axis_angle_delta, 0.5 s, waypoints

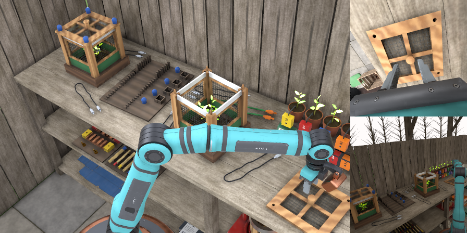R 525 -604 961, 0 0 -100, 100 -7 0, 46. Base. Camera -481 -971 2298, 51 52 -69, 66 -75 -9

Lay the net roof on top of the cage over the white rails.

position: 0.2 -1.3 -8.4; rotation: -1.00 -0.05 0.05 0.3
base: 0.0 0.0 0.0
